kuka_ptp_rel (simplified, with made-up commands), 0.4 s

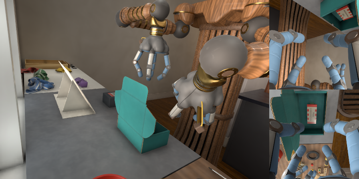R joints 21 91 -89 108 91 -91 -46, 580 52 1182, 0 0 -100, -68 73 0, 68, tips 0 -44 179, 44 0 179, 0 44 179, -44 0 179. L joints 57 73 -87 82 118 -106 -148, 597 298 1124, -53 -51 -68, 83 -16 -53, 68, tips 0 43 179, 44 0 179, 0 -44 179, -44 0 179. Torso joints 477. Base. Camera 1061 598 1323, -57 -77 -29, -82 56 11

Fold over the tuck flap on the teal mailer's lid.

R: PTP_REL {A1 -0.55, A2 0.33, A3 1.04, A4 -4.54, A5 0.53, A6 -1.01, A7 -3.96}
R: GRIP(68.6)
L: PTP_REL {A1 -0.04, A2 0.00, A3 0.00, A4 -0.08, A5 0.00, A6 -0.01, A7 -0.03}
L: GRIP(68.4)
